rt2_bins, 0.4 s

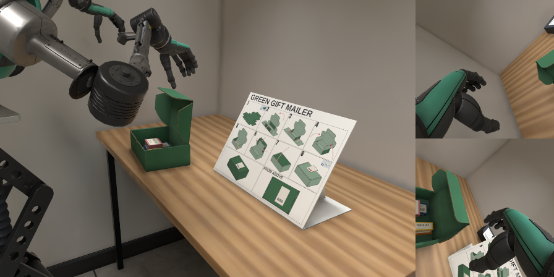R 515 -201 1106, 30 -13 -94, 88 41 22, 86, tips 15 -4 124, 21 97 126, 4 97 125, -13 98 121, -28 98 106. L 544 221 1220, 33 16 -93, -92 26 -28, 80, tips 15 1 124, 21 -94 125, 4 -94 125, -12 -95 122, -28 -95 107. Base. Camera -195 -978 1265, 70 64 -32, 68 -73 1

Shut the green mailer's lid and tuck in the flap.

0 128 128 128 128 128 128 26 128 128 128 128 128 128 128 128 128 128 128 128 128 128 128 128 128 128 128 128 128 42 128 128 128 128 128 128 128 128 128 128 128 128 128 128 128 141 176 92
